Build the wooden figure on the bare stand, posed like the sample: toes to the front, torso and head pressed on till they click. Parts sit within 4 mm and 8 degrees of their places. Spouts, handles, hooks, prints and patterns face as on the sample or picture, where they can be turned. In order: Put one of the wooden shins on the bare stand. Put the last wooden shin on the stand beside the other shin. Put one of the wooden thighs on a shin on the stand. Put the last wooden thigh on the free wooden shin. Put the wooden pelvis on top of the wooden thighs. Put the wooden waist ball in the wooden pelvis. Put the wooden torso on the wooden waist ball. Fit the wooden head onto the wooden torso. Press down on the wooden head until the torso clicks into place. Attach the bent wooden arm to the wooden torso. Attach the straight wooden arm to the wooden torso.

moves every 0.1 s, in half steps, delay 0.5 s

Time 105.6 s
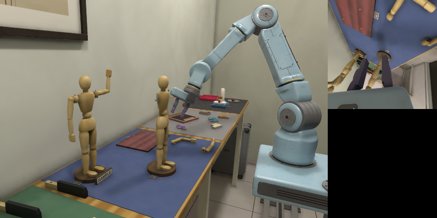C514 R522570492460589476591542504032e604472513

R509536526478526486500
R507534527478528486500
R509534526478528486500
R509534526479526488500
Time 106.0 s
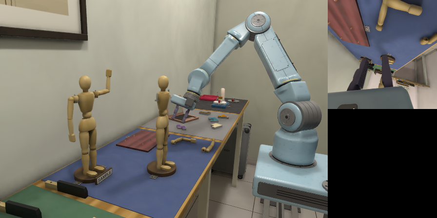C514 R524578497463588470593531478032e602477522

R505528521482522489500e499526528
R504522518487518492500
R503514509492512494500
R502508506495506498500
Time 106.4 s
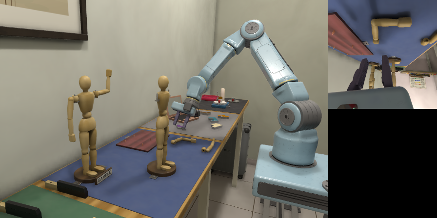C514 R526586503465586462588516455032e601485531

hold
R500500500
hold
hold
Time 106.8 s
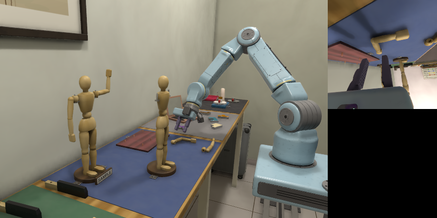C514 R527592508465583456580502439032e601491538

R493514492
R484526484
R479532482
R482530485
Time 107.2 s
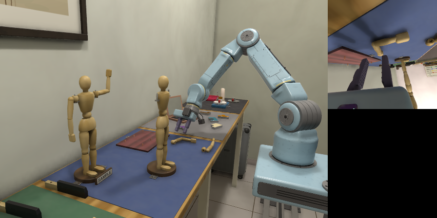C514 R528593509464582455578500437032e601492539

R485526488
R489518491
R494510496
hold
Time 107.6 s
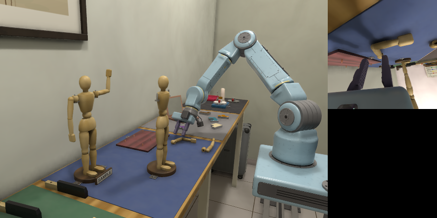C514 R525597507465582455578500437032e599494540

hold
R500500500500500500468
hold
hold
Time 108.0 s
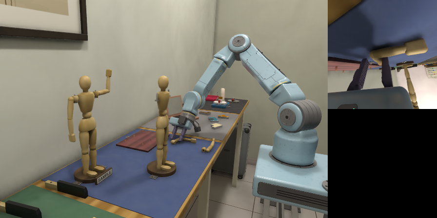C514 R523602504465582455578500437032e593498541

hold
hold
hold
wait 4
R500496500
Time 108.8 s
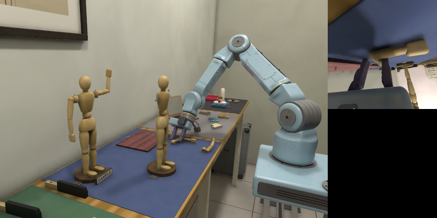C514 R522602504464582455578500437027e592498541

R500478500
R499460496499500496500
R495450487494498489500
R492448477489496480500
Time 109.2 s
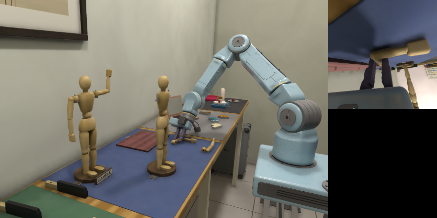C514 R522602504464582455578500437014e592498541

R492446471485496474500
R490444465481496469500
R488444466480496467500
R488446466480494467500
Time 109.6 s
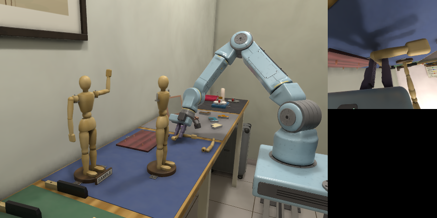C514 R522596504466582455578498437014e594495538

R490444463480494467500
R490442463480494467500
R490442465480494467500
R488442466480496467500
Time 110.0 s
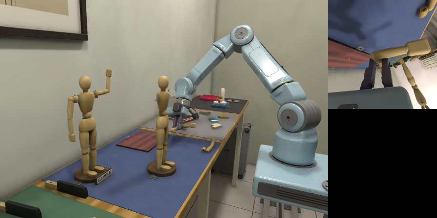C514 R520584497484581444577474441014e591489530

R488442466480496467500
R488440464481494469500
R488442464481494469500
R488442466480496467500
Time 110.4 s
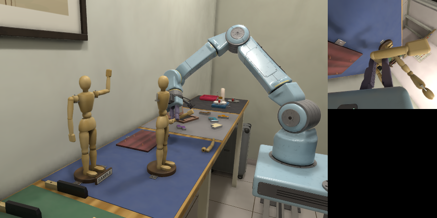C514 R518571490506574433569448450014e584489526

R488440466480496467500
R486440467480494467500
R486440465478494467500
R486440467480496467500
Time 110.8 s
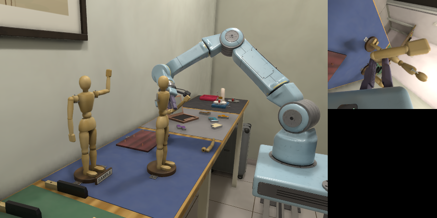C514 R515559482525560424555427461014e577493524

R487438468480496467500
R487440468481494469500
R486448473482496472500
R490456476485496475500
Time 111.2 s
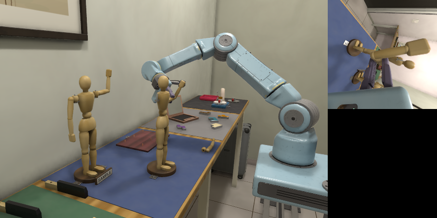C514 R512547475538542418539412472014e569498522

R494470483490498484500
R495484491493500492500
R499492496496500495500
hold
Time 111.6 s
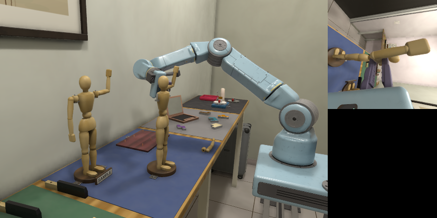C514 R509533468550517415514402489014e563504520

hold
hold
hold
hold
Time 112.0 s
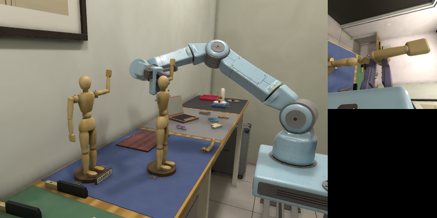C514 R507527464552506415504400495014e560506518

R508500487
R517502475
R519504470
R515508476
R510512486
R504514494
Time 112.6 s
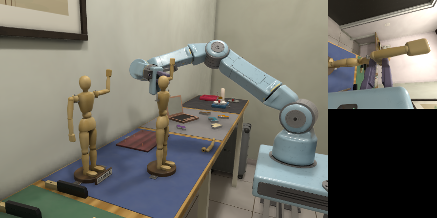C514 R507527464552505415503400496014e560506518

R500516500
R500514500
R500514500
R500512500
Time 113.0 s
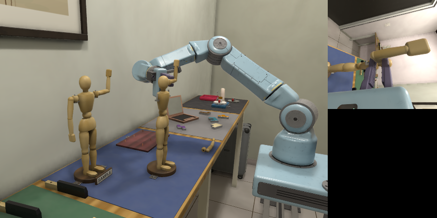C514 R511528458552505415503400496014e561502516

R500508500
hold
hold
R500508500504500501500
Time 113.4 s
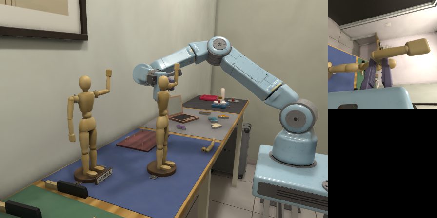C514 R511531458552505415503400496014e561503516

R500514500
R500518500504500499500
R500520500
R499520498504500501500
R497518499
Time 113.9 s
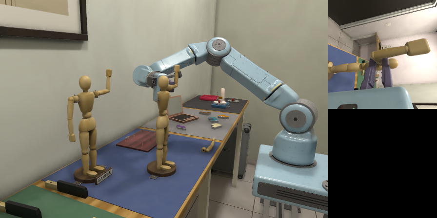C514 R511533458552505415503400496014e561503516

hold
hold
R500510500
hold
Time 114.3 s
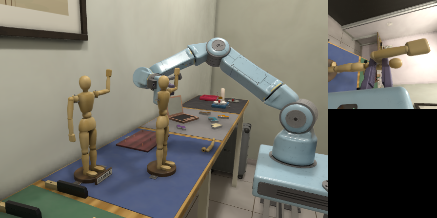C514 R511536458552506415503400494013e560504516

hold
hold
R497506499504500499500
R497504499502500499500
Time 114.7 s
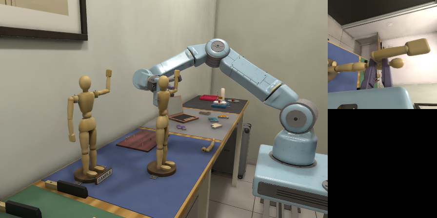C514 R511537458552506415503400495013e559505516

R498502501500500500500
R500500500498502501510
R499500498500502500509
hold
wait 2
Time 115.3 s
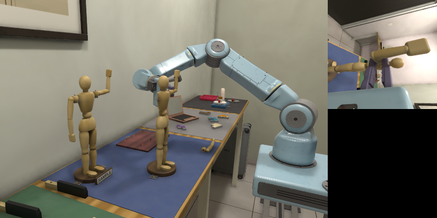C514 R511537458552506415503400495013e560505517

R500500500
R497496503
R489496518
R481498538
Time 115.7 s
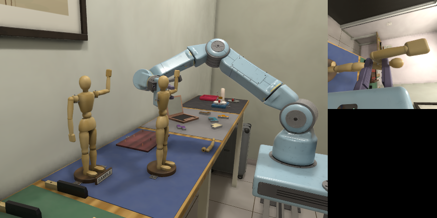C514 R511537458551505414503400496023e560505517

R481502555503496503500
R489508565509492508500
R504518568517488513500e503522527
R522526569525484517507e511510526
R528528571527482518500e516508528
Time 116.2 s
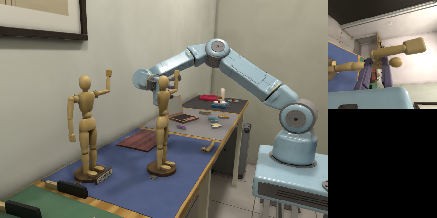C514 R510536460551506414503400495023e560506517

R529530572525480519500e519508530
R529530572525480519500
R530530570527480518500
R531532565527480518500
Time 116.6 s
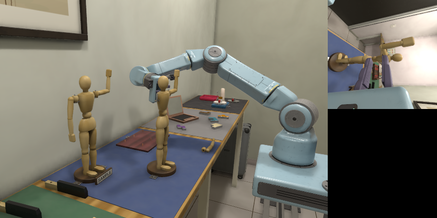C514 R508538473555514418509401489023e559512523

R530534557528480520500
R531534548528480520500
R533536541527480518500
R534538533527480518500
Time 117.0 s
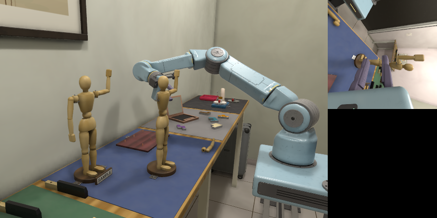C514 R515544489562537431525407472030e563513529

R535540522528480520500
R537542510528482520500
R539542503525482519500e536480513
R540544495525482519500e534482512
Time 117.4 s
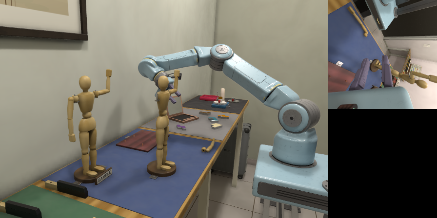C514 R522551501564559451542419459030e569509532

R542546486528480520500e530482507
R545548476528480520500
R543548472525482519500
R545550470525482519500
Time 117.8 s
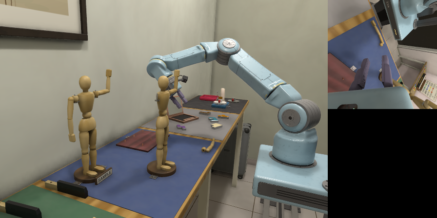C514 R530560507560575474559436451030e577502533

R545548470527482518500
R543546471527482518500e492490484
R542548469528482520500e483496482
R542546469525482519500e473498476
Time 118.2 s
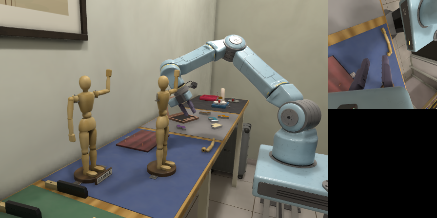C514 R539570504551586499574455450030e583499535

R540542469525482517500e464498468
R530534477520486514500
R522526484514490510500
R514514491508494506500
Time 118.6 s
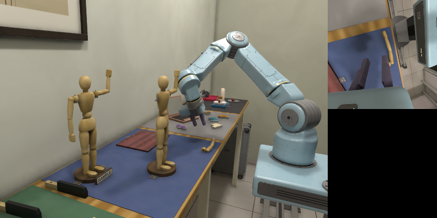C514 R548581497537590523586476454030e583496532

R507508496505498502500
hold
R502500499500500500500
hold
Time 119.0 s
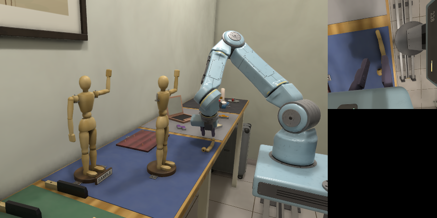C514 R557590491522588543593495463030e576496526

R500500500
R498504501
R503516508
R506528517
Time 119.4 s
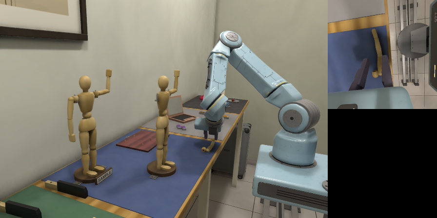C514 R559592489518586547594499466030e573496524

R505534521
R505532520
R503528516e491524516
R502522512
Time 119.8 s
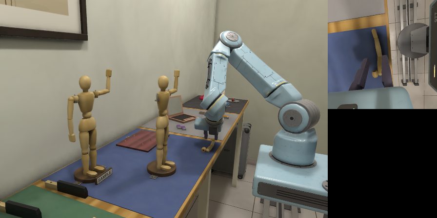C514 R559592490518586547594499466030e573496524

R500512506
hold
hold
R500500500500500500470
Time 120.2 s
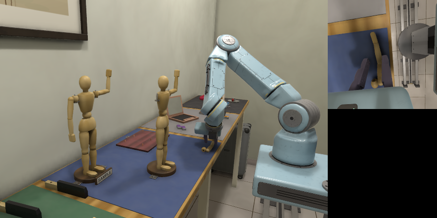C514 R560598493518586547594499466030e572500527

hold
hold
hold
hold
hold
